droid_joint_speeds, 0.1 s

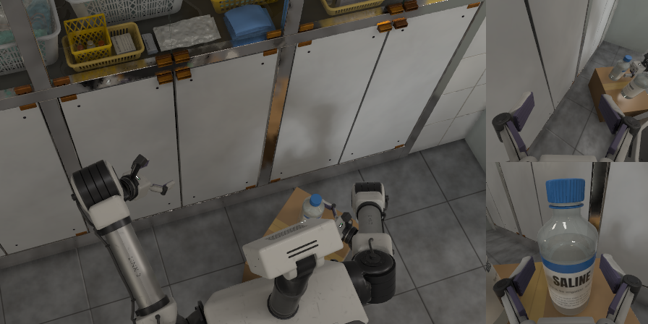R joints 59 26 70 120 -100 0, 480 -344 351, 80 59 -9, 59 -81 0, 96. L joints 124 10 107 -80 50 18, 613 142 659, 43 -75 -51, -87 -50 0, 96. Torso joints 367. Camera -277 282 2257, 46 -21 -86, -32 -95 6

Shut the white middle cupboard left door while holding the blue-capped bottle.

[0.00, 0.23, 0.22, -0.25, -0.16, -0.16, 0.00, 0.00, 0.00, 0.00, 0.00, 0.00, 0.00, 0.00, 0.000]
